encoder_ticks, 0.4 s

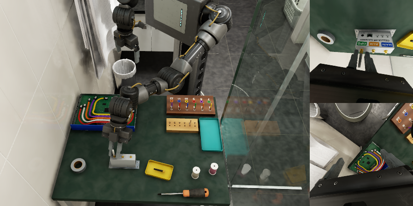R joints 142 -8 -129 101 -34 43 -158, 456 12 236, 0 0 -100, 0 100 0, 110. L joints 63 -1 -13 46 31 -79 2, 818 279 91, 50 21 -84, -39 92 0, 20. Torso joints 655. Camera 1111 763 1077, -47 -42 -77, -66 75 0
3663,1961,580,3196,1659,2534,251,110,2763,2037,1895,2576,2396,1148,2068,20,655

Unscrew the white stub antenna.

3663,1961,580,3196,1659,2534,251,110,2729,2028,2183,2657,2095,1127,1786,20,655
